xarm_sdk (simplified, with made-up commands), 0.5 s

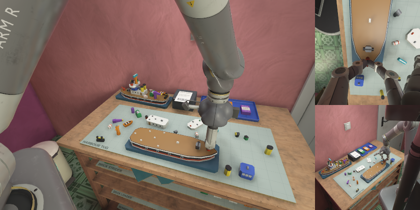R 585 -87 90, -1 0 -100, 89 45 0, 0, tips 0 -12 176, 30 125 157, 0 9 179, -30 125 157. Base. Camera 191 -269 505, 56 64 -53, 73 -68 -5
arm.set_servo_cartesian([584.9, -87.1, 90.4, -179.7, -0.1, 116.5])
arm.set_gripper_position(0)
arm.move_thumb(0.0, -12.4, 176.0)
arm.move_index(30.3, 124.6, 156.7)
arm.move_middle(0.0, 8.8, 178.7)
arm.move_ring(-30.3, 124.8, 156.9)
base.move(0.0, 0.0, 0.0)

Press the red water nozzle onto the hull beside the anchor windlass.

arm.set_servo_cartesian([585.7, -86.8, 82.7, -179.7, -0.1, 116.5])
arm.move_thumb(0.0, -8.2, 174.5)
arm.move_index(30.3, 113.9, 165.1)
arm.move_middle(0.0, 2.0, 176.1)
arm.move_ring(-30.3, 114.8, 164.9)
